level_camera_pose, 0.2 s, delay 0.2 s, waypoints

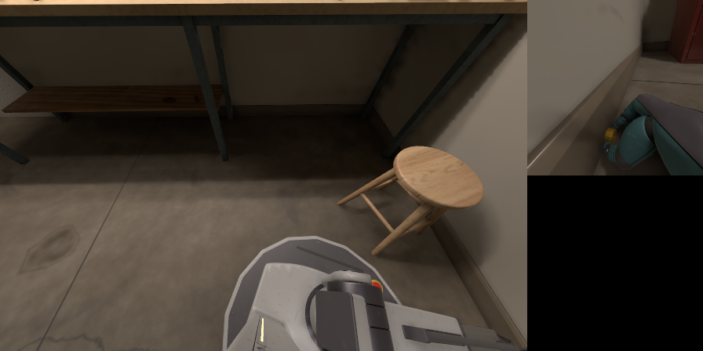R 955 976 -232, 67 75 3, 3 1 -100, 7, tips 15 29 122, 15 65 122, 6 36 87, -8 31 78, -18 32 70. Base. Camera 993, 0 82 58, 100 0 0
R739744192567575503503501400007t500500500i500500500m500500500r500500500l500500500 B500500500

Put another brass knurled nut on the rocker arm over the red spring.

R739744192566575503503501400000t502513495i502488497m500498496r500499496l502499496 B500499500
